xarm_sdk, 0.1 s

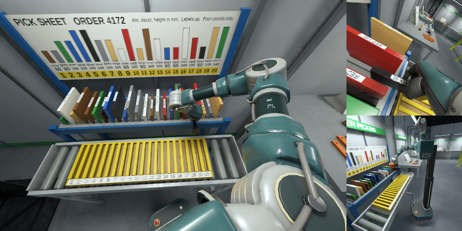R 480 -342 987, 20 -8 -98, -39 -92 -1, 3, tips 15 33 124, 16 59 125, 7 44 68, -10 40 60, -21 39 55. Base. Head -26 52. Camera 122 -38 1577, 55 -27 -79, -44 -90 0
arm.set_servo_cartesian([480.2, -341.5, 986.8, -179.7, -12.2, -23.1])
arm.set_gripper_position(28)
arm.move_thumb(14.7, 33.3, 124.2)
arm.move_index(15.7, 59.3, 125.4)
arm.move_middle(6.8, 43.7, 67.9)
arm.move_ring(-9.7, 40.5, 60.4)
arm.move_little(-21.0, 39.5, 54.9)
base.move(0.0, 0.0, 0.0)
head.move(-26.1, 52.1)

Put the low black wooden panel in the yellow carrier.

arm.set_servo_cartesian([432.0, -321.1, 997.2, -180.0, -10.7, -23.0])
arm.set_gripper_position(0)
arm.move_thumb(20.8, 71.8, 103.6)
arm.move_index(23.7, 22.6, 103.7)
arm.move_middle(6.8, 43.7, 64.9)
arm.move_ring(-9.8, 41.5, 57.4)
arm.move_little(-21.0, 40.5, 52.9)
head.move(-25.9, 52.0)
